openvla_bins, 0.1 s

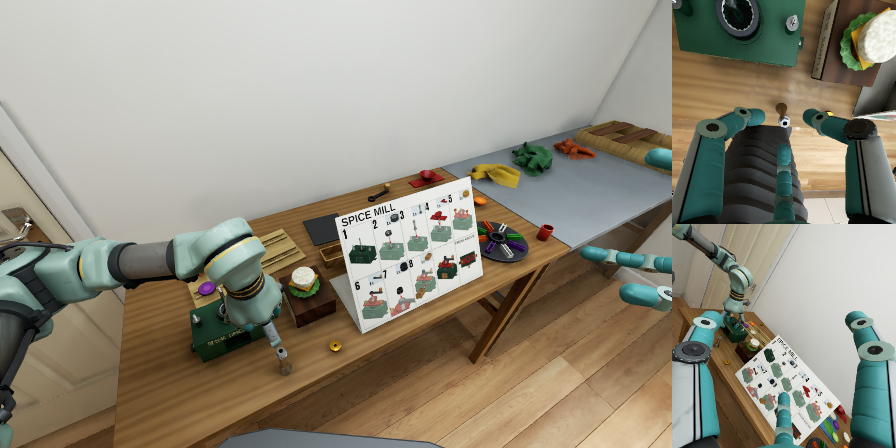R 314 13 307, -86 -26 43, 50 -62 61, 142, tips 0 -82 147, 71 41 147, -71 41 147. L -138 197 562, 3 68 74, 43 -67 60, 50, tips 0 33 147, 29 -16 146, -28 -17 146. Base. Camera 667, 0 -77 -63

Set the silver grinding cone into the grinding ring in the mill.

128 128 128 128 128 128 255 128 128 128 128 128 128 128 128 128 131 135 131 123 133 134 91 128 128 128 128 128 128 128 128 128 128 128 128
